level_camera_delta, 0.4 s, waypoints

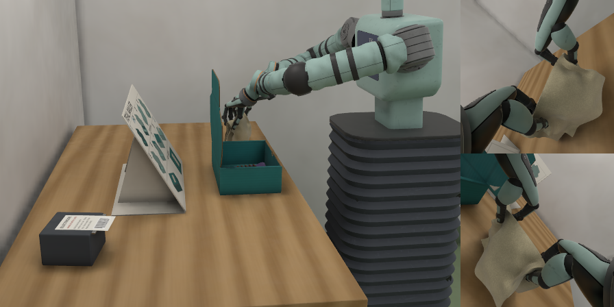R 37 499 2017, -16 99 4, -99 -15 -8, 0, tips 13 30 105, 18 42 105, 2 41 104. L 6 500 1907, -15 99 5, 80 15 -58, 0, tips 13 -30 105, 18 -42 105, 3 -43 105. Base. Camera 600, 0 30 95, 100 0 0

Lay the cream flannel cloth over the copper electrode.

R499430467504491518500t503525489i498482491m501495497 L507431464503492518500t503475488i497517491m501506497 B500500500
